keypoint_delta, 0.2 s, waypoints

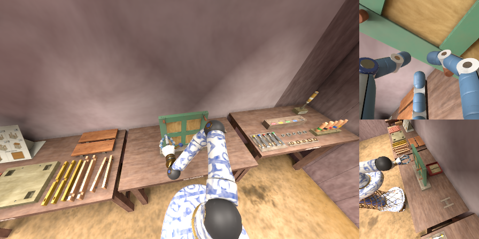R -95 668 527, -25 1 97, 0 100 -1, 27, tips 0 -22 146, 18 10 146, -18 11 146. Base. Head -10 43. Camera 941, 0 68 73, 100 0 0

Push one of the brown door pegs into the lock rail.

R503546494495505498495496498t500499500i500500500m500500500 B500500500
